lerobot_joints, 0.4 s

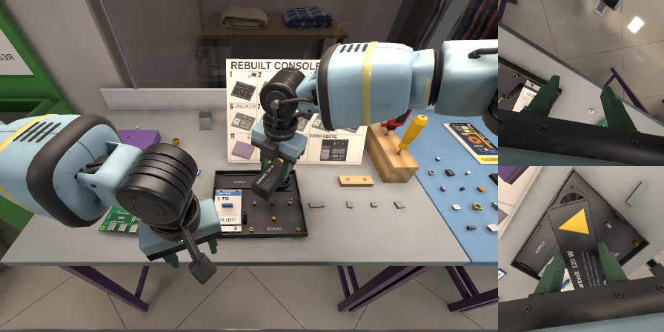R joints 124 14 -116 84 -73 70 99, 526 -62 108, 0 0 -100, -59 -81 0, 46. L joints 109 33 -95 132 86 -87 120, 321 101 112, 0 0 -100, -35 94 0, 60. Torso joints 458. Base. Head 0 47. Camera 161 0 524, 68 0 -74, 0 -100 0
{"right_j1.pos": 124.2, "right_j2.pos": 14.4, "right_j3.pos": -116.2, "right_j4.pos": 83.5, "right_j5.pos": -72.5, "right_j6.pos": 69.9, "right_j7.pos": 99.0, "right_grip.pos": 41, "left_j1.pos": 109.3, "left_j2.pos": 33.2, "left_j3.pos": -94.6, "left_j4.pos": 132.4, "left_j5.pos": 86.0, "left_j6.pos": -86.6, "left_j7.pos": 120.0, "left_grip.pos": 54, "t1.pos": 458.5, "forward.pos": 0.0, "left.pos": 0.0, "turn_left.pos": 0.0, "pan.pos": 0.0, "tilt.pos": 47.5}

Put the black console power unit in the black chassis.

{"right_j1.pos": 121.8, "right_j2.pos": 1.0, "right_j3.pos": -117.4, "right_j4.pos": 64.4, "right_j5.pos": -66.3, "right_j6.pos": 71.2, "right_j7.pos": 131.6, "right_grip.pos": 31, "left_j1.pos": 109.1, "left_j2.pos": 33.3, "left_j3.pos": -94.8, "left_j4.pos": 132.4, "left_j5.pos": 85.8, "left_j6.pos": -86.5, "left_j7.pos": 119.9, "left_grip.pos": 54, "t1.pos": 459.0, "forward.pos": 0.2, "left.pos": 0.0, "turn_left.pos": 0.0, "pan.pos": 0.1, "tilt.pos": 47.5}
